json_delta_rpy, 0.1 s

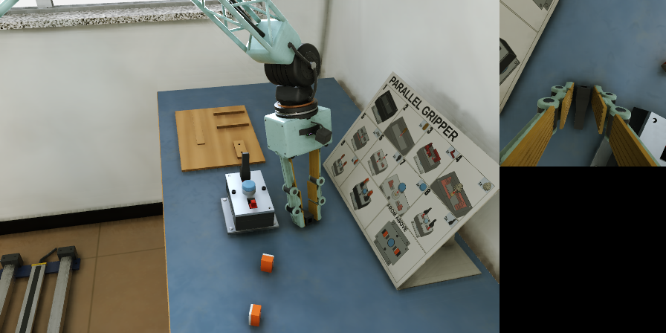R 907 175 28, 9 -26 -96, -94 -33 0, 34. Camera 628 -513 710, 16 78 -60, 98 -20 1

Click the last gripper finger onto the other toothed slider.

{"arm": {"position": {"x": -0.3, "y": 0.9, "z": 0.5}, "rotation": {"roll": -1.4, "pitch": -0.5, "yaw": 0.0}}}
